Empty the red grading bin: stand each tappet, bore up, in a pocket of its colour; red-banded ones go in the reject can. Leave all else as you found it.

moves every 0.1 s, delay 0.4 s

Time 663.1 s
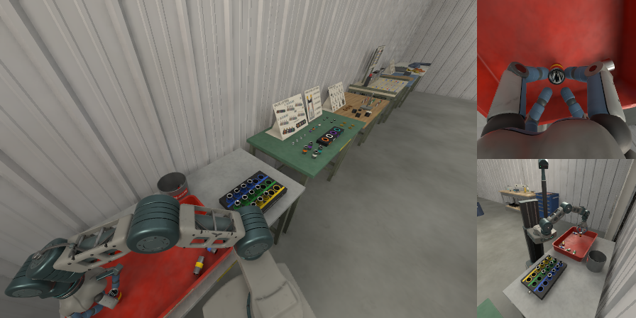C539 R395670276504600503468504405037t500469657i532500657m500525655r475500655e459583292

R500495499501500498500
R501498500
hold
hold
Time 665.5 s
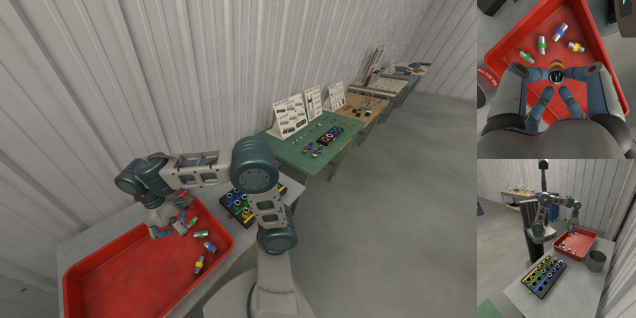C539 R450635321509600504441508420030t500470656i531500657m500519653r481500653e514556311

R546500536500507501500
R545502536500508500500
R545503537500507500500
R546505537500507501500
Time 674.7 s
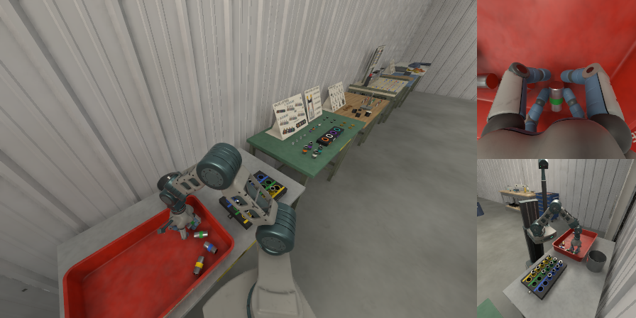C539 R441684342499600500476500597038t500473655i523500654m500530657r469500657e491570325

R496499498t500488502i516500504m500508500r492500500
R499498500501500500500t500490502i514500503m500509501r492500501
R502494503502500499500r493500501
R504489506505500497500m500503501r497500501
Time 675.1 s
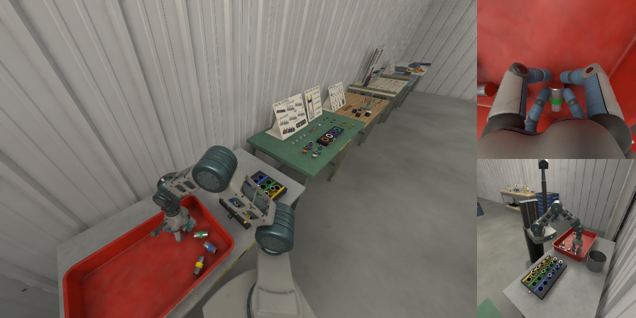C539 R436684339499600500476500597039t500473655i523500653m500531657r469500657e489571324

R509481513509500494500
R513477520513500492500t500498500i502500500m500501500r499500500
R516481525514500491500
R517489526513501491500t500499500
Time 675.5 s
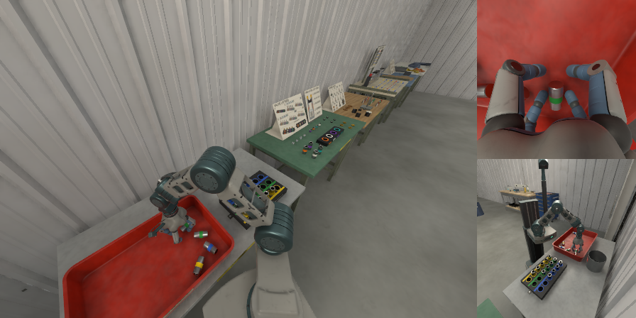C539 R435683339500600501476499597059t500461657i538500657m500539657r461500657e488571323

R513497521510501493500
R508502513507500496500
R504503506
hold
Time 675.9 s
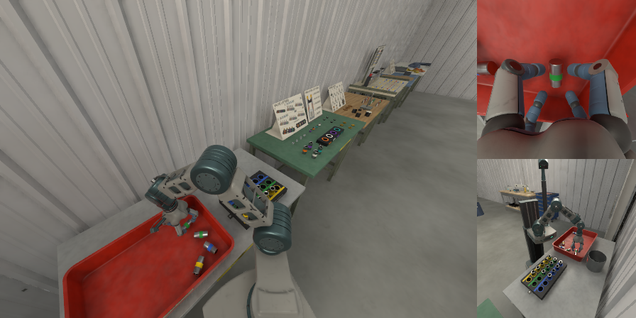C539 R440675347509598516475486596063t500459657i541500657m500540657r459500658e489568320

hold
hold
R500505500500500499500
R501510500500501499500
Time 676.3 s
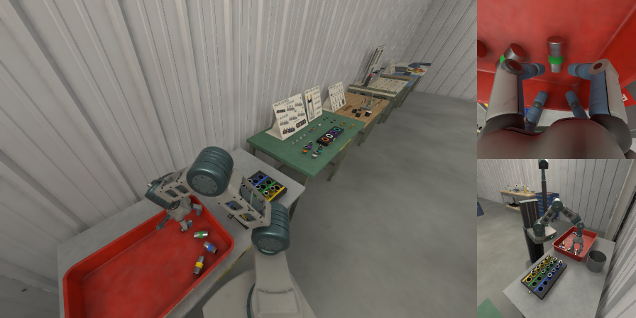C539 R444675354515595526475478594063t500459657i541500657m500541657r459500657e487569319

R501516499
R501518499500501499500t500506500i494500500m500494500r506500500
R500515499t500512500i488500500m500488500r512500500
R499510500t500512500i488500500m500488500r512500500
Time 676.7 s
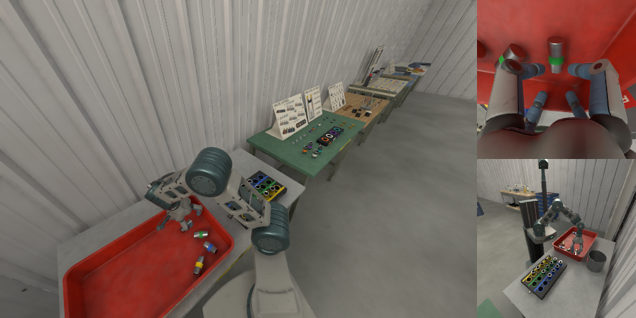C539 R444676354516595526475478594063t500459657i541500657m500541657r459500657e486569319

Rt500512500i488500500m500488500r512500500
Rt500501499i498500499m500499499r501500499
Rt500502497i494500496m500497497r503500497
Ri493500496
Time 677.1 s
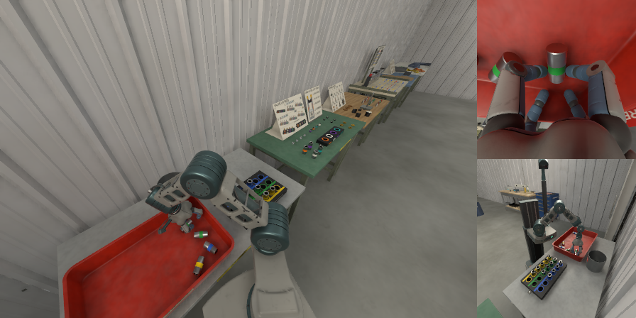C539 R444682353518595526476479595047t500467658i534500657m500533657r466500658e483572319

Rt500507498i490500497m500494498r506500498
hold
R500495500
R500490500
